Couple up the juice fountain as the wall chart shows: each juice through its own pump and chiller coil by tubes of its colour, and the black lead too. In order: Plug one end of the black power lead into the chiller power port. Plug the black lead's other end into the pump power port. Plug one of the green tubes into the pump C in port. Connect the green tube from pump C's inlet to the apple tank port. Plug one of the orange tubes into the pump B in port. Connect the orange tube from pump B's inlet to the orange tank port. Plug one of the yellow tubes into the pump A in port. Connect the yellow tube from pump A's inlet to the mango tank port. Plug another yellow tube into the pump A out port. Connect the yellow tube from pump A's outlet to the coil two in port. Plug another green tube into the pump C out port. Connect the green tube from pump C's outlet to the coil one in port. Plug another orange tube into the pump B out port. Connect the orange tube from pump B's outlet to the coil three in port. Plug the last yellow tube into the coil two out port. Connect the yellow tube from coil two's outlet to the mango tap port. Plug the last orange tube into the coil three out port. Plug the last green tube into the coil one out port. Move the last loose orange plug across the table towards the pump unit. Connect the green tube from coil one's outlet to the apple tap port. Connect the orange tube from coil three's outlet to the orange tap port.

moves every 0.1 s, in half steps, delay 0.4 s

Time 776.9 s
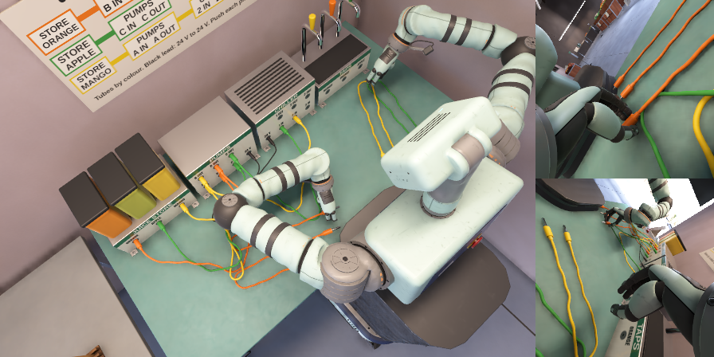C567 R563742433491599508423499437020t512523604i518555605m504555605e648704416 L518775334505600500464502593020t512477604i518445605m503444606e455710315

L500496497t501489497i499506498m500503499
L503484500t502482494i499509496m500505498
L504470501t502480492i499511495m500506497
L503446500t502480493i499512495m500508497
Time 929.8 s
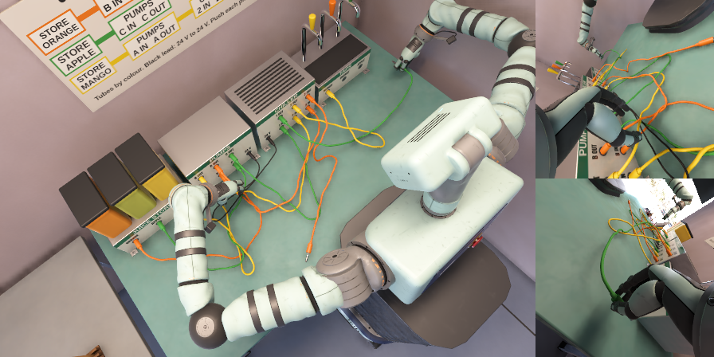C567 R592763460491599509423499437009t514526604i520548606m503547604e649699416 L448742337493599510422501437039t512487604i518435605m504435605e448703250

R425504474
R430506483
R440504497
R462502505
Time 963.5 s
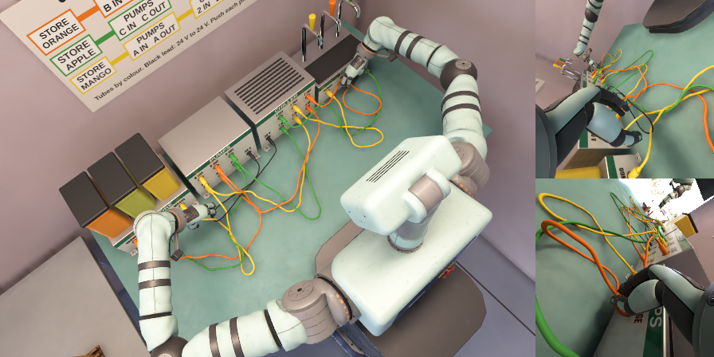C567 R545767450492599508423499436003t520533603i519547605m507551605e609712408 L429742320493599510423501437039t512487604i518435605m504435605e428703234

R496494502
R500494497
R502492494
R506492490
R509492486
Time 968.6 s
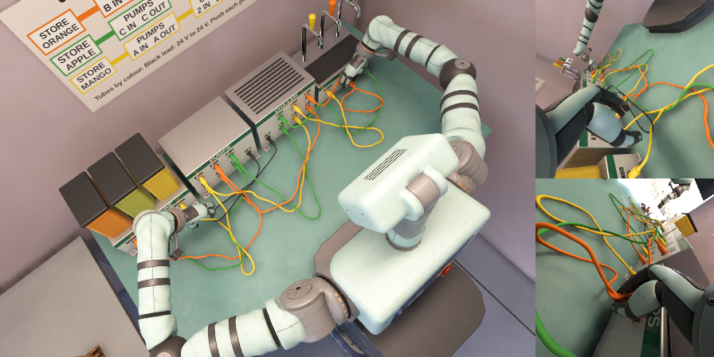C567 R545766450493599507423499436012t513526604i517551606m503551606e609712408 L428742321493599510423501437039t512487604i518435605m504435605e428703234

Ri499472484
Rt506539476m501485492
Rt505539475i498471483m497484492
Rt505540475
hold
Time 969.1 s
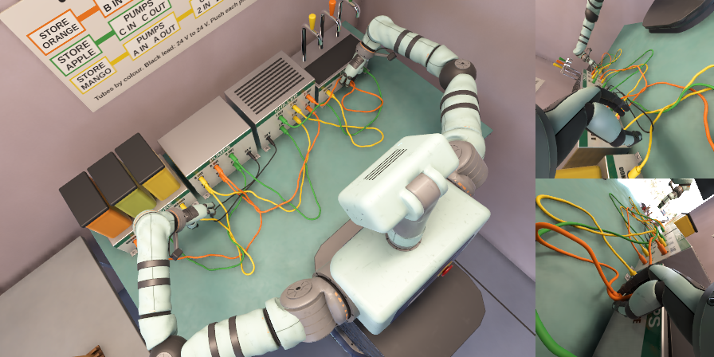C567 R545766450493599507423499436008t513528604i517549605m504549605e609712408 L428742321493599510423501437039t512487604i518435605m504435605e428703234

hold
hold
R499496502
R496496505
R492496509
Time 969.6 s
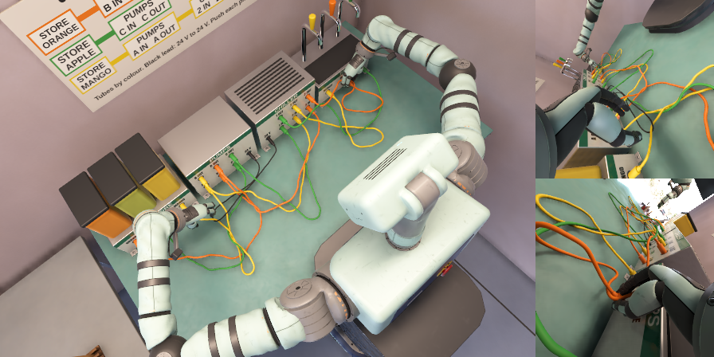C567 R545766450493599507422499437008t514528604i518548605m509549605e609712408 L428742321493599510423501437039t512487604i518435605m504435605e428703234

R488498514500500500500
R489496517
R488496514
R491496511
hold
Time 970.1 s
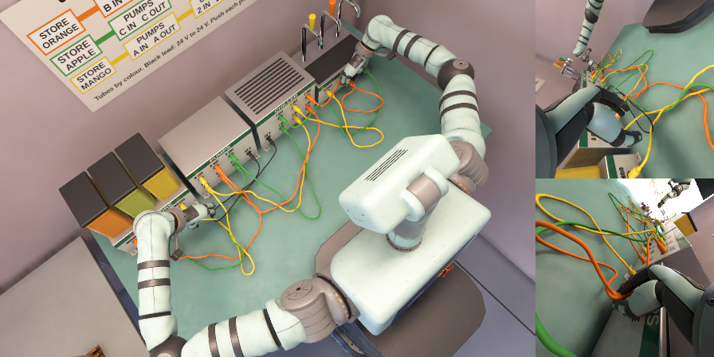C567 R544766450493600507423499437008t515528604i519548605m508549605e607713408 L428742320493599510423501437039t512487604i518435605m504435605e428703234

hold
hold
Re492516501
Re490530497
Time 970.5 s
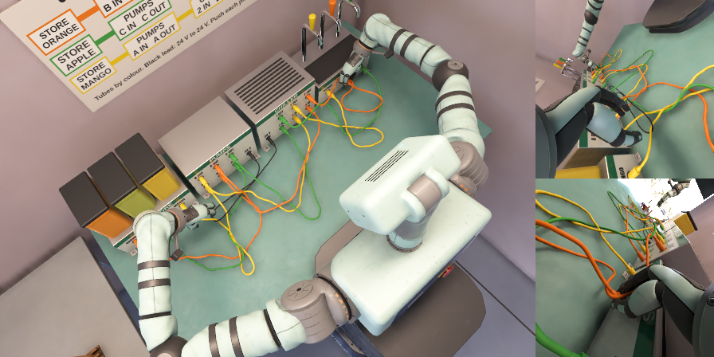C567 R543766452493600507423499436008t516528604i519548605m509549605e604713409 L428742320493599510423501437039t512487604i518435605m504435605e428703234

Re485536496
Re482538493
Re480538493
Re475536492
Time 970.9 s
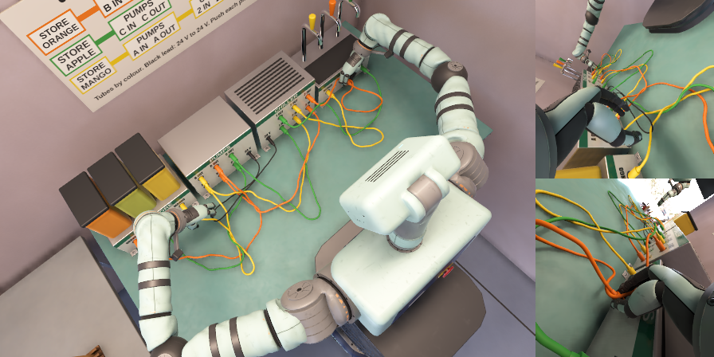C567 R543766452493600507423499436008t517528604i519548605m509549605e604715409 L429742320493599510423501437039t512487604i518435605m504435605e428703234

Re472536492
R496498505t502537479i497474486m495485493e480528493 L498498496
R501498498t499520491i498489494m496494496e498516496 L497498482
R503496497t497497499i499507499m498507499 L494496458
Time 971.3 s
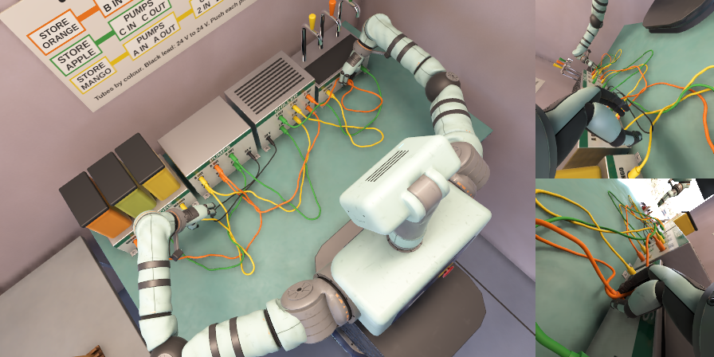C567 R543766452493600507423499436008t517528604i519549606m509549605e602723407 L428742320493599510423501437039t512487604i518435605m504435605e428703234

Rt497488501i500513500m500513500 L490494431
Rt497486500i500514500m499513500 L490494413
R500494497i500509500m499511500 L491492406
Rt499496500i500503500m499507500 L492494425e543416465
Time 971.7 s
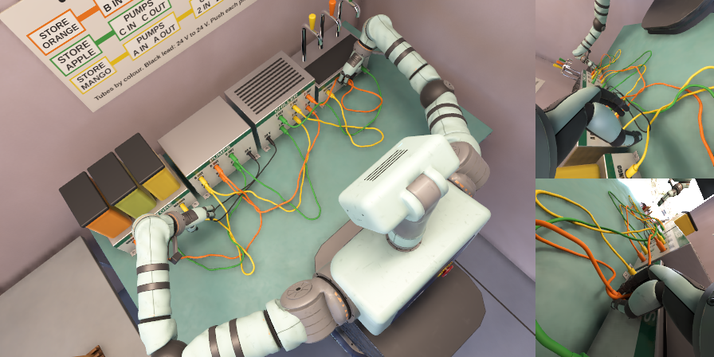C567 R544766452493600507423499436009t515528604i518550605m504550605e600729405 L428742317493599510423501437039t512487604i518435605m504435605e429702232

L495496459e523464485
Ri500499500m499502500 L500496479e509512484
Rt500501500 L500496482
R501490496m499500500 L499496483
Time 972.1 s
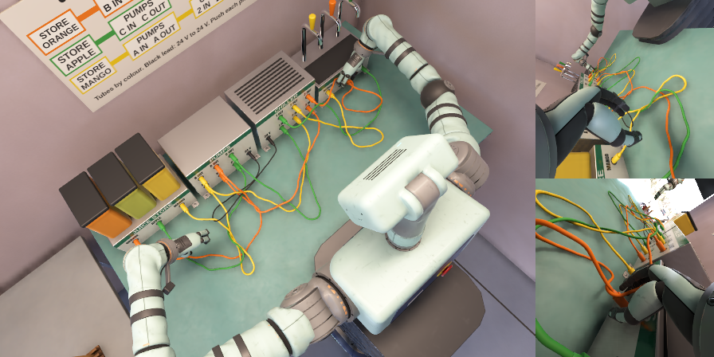C567 R544766452493599507423499437036t513515604i518563605m504564605e600730405 L425741299493599510423501436039t512487604i518435605m504435605e438686219

R502480494m499499500
R510466488m499498500
R522452474
R536448454m500499500
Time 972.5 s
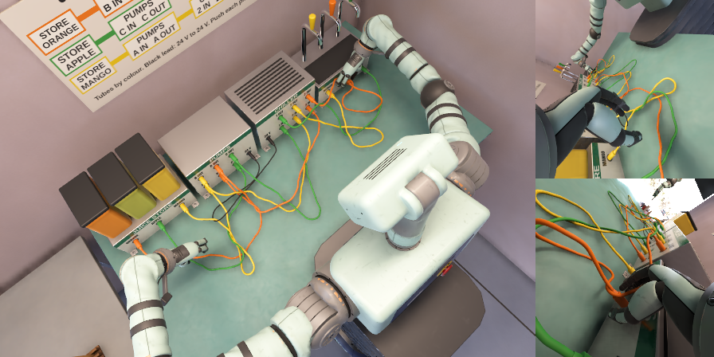C567 R544766452493600507423499437036t512516604i518563605m503566605e600730405 L425740294493599510423501437039t512487604i518435605m504435605e441685215

R546452437m500499500
R554458427499500502500
R556462424m501499500
R556462424499498502500
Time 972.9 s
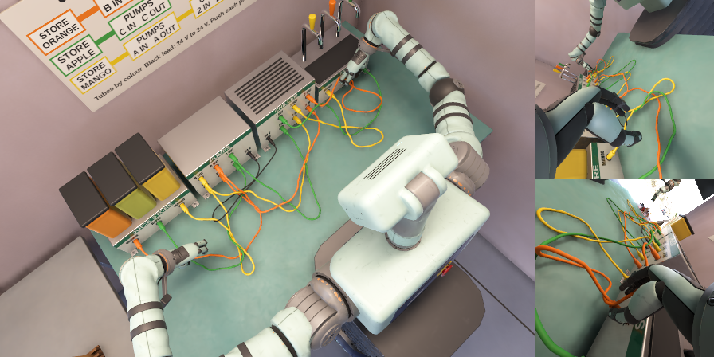C567 R547759447493599508423499437034t512516604i518562605m503564605e606728404 L425741294493599510423501437039t512487604i518435605m504435605e441687214

R555460426e577474458
R552462429e567476457
R550466435
R540474447
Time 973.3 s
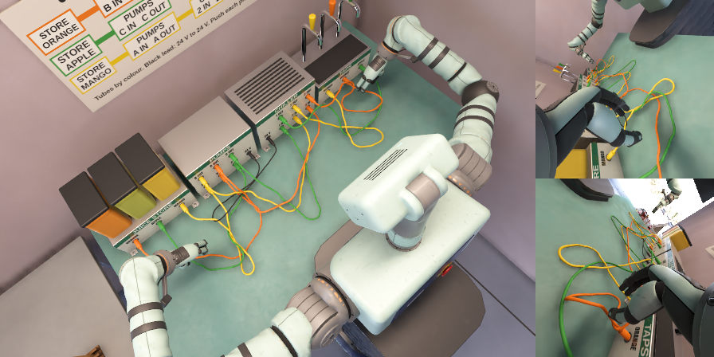C567 R558750432492599509422500437034t512516604i518562605m503563605e626724398 L425740294493599510423501437039t512487604i518435605m504435605e441687214

R525482464498500499500
R514488480
hold
hold
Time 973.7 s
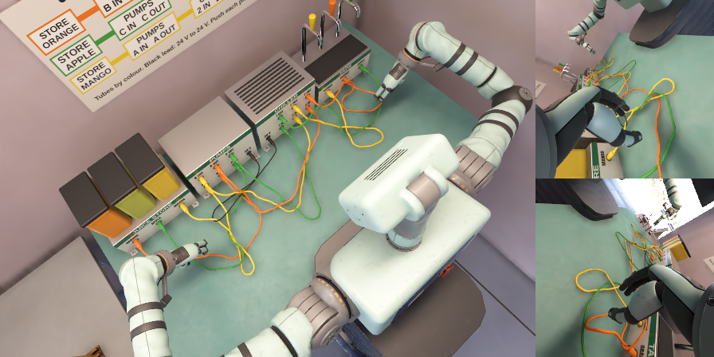C567 R569742417492599509423499437034t512516604i518562605m504562605e642719389 L425740294493599510423501437039t512487604i518435605m504435605e441686214

hold
hold
L504498511t501497500i500502500m500502500e495496509
L506498524t501495500i500504500m500504500e490490518
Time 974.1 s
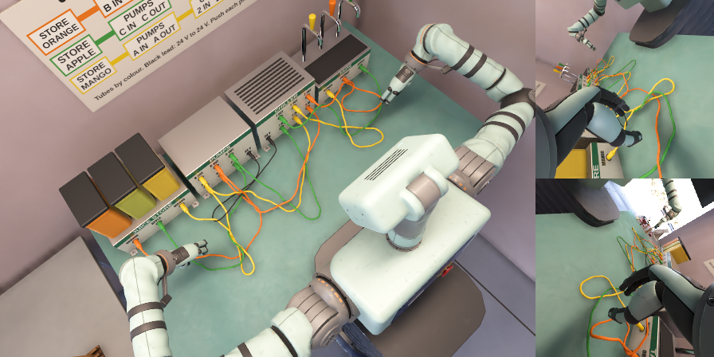C567 R572740414492599509423499437034t512516604i518562605m504562605e646717385 L425740294493599510423501437039t512487604i518435605m504435605e441686214

L507496538e480528517
L510496553502500501500t500496500i500504500m500504500e469566524
L513496568t500496500i500503500m500504500
L517496582i500503500
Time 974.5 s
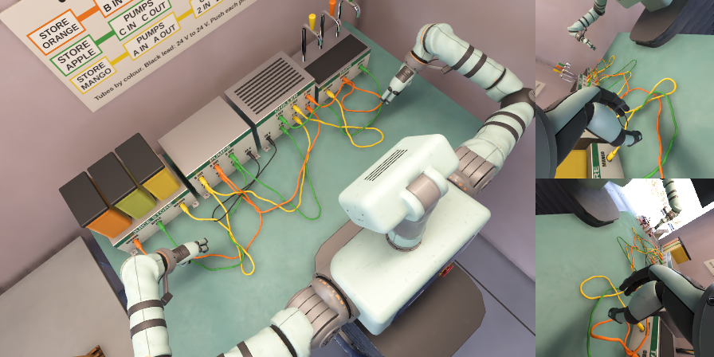C567 R572740414492599509423499437034t512516604i518562605m504562605e646717385 L425741296493599510423501437037t513485604i518436605m504436605e440686215

L519494595504500501500i500501500m499500500
L519494598t500492499i500504500m500502500
L521494596t500501500i500499500m500499500
L521494596503500503500t500494499i500503500m500502500
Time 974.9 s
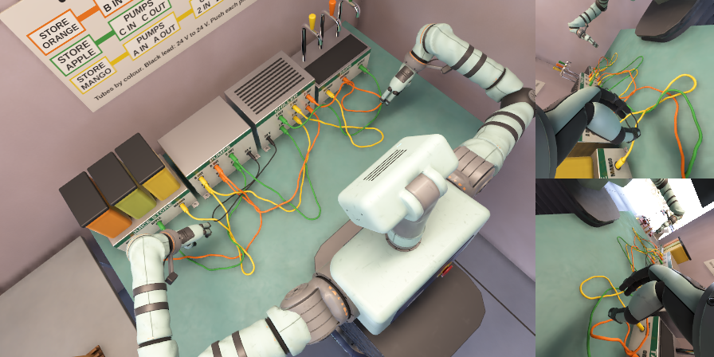C567 R572740414492599509423499437034t512516604i518562605m504562605e646717385 L427741309493599509423501437027t513480604i517441605m504441605e434697222

L519494595t500502500i500500501m500501500
L519494595504498501500
L519496592
L517496582
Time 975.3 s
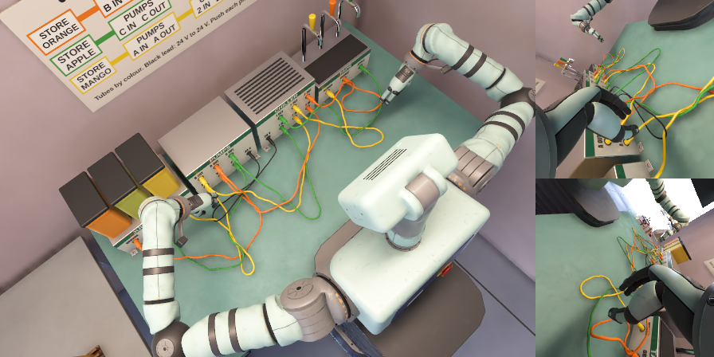C567 R572740414492599509423499437034t512516604i518562605m504562605e646717385 L432740331493599510422501437022t513477604i517442605m504442605e427709241

L513496566503500503500
L508496543
L505496522
hold
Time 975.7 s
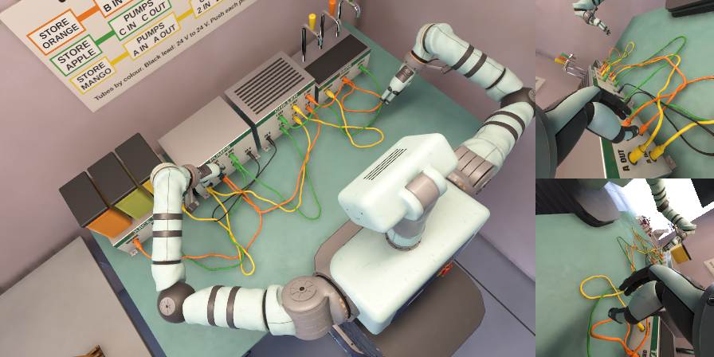C567 R572740414492599509423499437034t512516604i518562605m504562605e646717385 L435740350492599511422501437022t513478604i517443606m504443605e425713262

hold
hold
hold
hold
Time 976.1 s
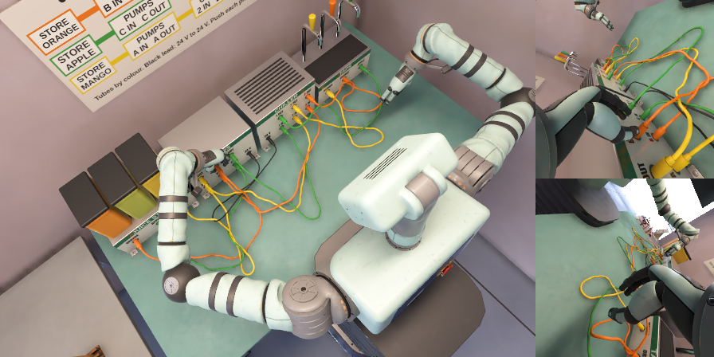C567 R572741414492599509423499437034t512516604i518562605m504562605e646717385 L438740361491599511422500437023t513478604i517443606m504443605e426714273

hold
L498498499
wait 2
L500504500
L499512502
L497522503
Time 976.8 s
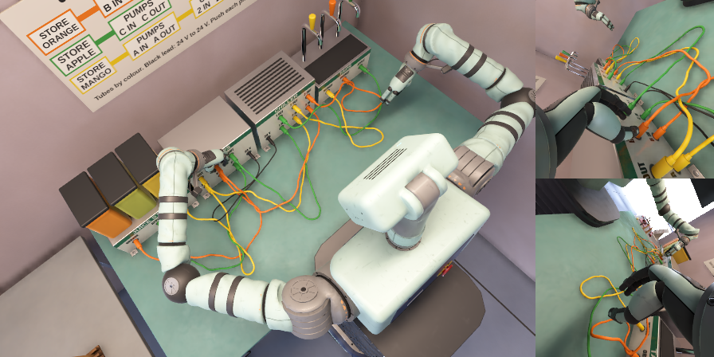C567 R572741414492599508423499437034t512516604i518562605m504562605e646717385 L437740361491599512422501437023t513478604i517443606m504443605e426714273

L495528503
L496524502
L500520500
L501516498
